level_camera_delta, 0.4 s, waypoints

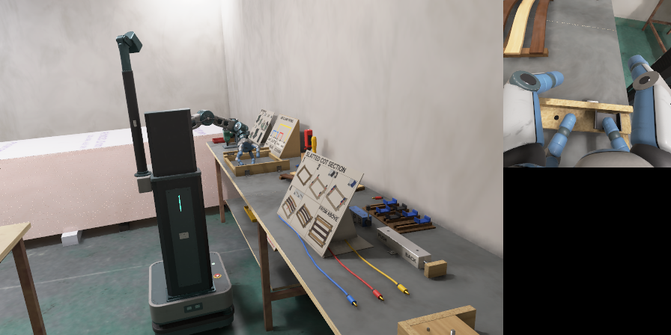R -50 509 2127, 16 64 -75, -86 46 21, 94, tips 0 -62 157, 93 0 158, 0 51 156, -41 0 157. Base. Camera 597, -2 25 97, 100 7 0

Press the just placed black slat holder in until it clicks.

R504483500500500496519i500500500m500519500r501500500 B500500500
